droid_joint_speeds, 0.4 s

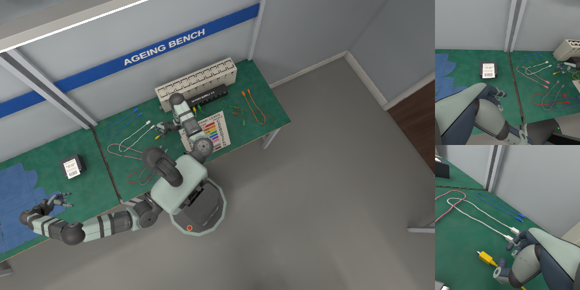R joints 99 22 0 105 -34 35 -21, 472 -190 840, 5 43 -90, 99 -11 1, 10, tips 14 23 90, 14 55 91, 6 36 62, -9 34 55. L joints 144 48 -8 69 -4 -79 -16, 450 420 1146, -54 -60 -59, -81 18 55, 60, tips 12 11 103, 13 -88 104, 5 -37 62, -8 -34 55. Torso joints 827. Base. Camera -201 50 2523, 17 -24 -95, -77 -63 2

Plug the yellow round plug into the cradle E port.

[-0.02, 0.00, 0.00, 0.00, -0.02, 0.02, -0.02, 0.87, 0.000, 0.000, 0.000, 0.000, 0.000, 0.000, 0.000, 0.000, 0.000, 0.000, 0.000, 0.000, 0.00, 0.00, 0.00, 0.00, 0.00, 0.00, 0.00, 0.25, 0.000, 0.000, 0.000, 0.000, 0.000, 0.000, 0.000, 0.000, 0.000, 0.000, 0.000, 0.000, 0.000, 0.000, 0.000, 0.000]
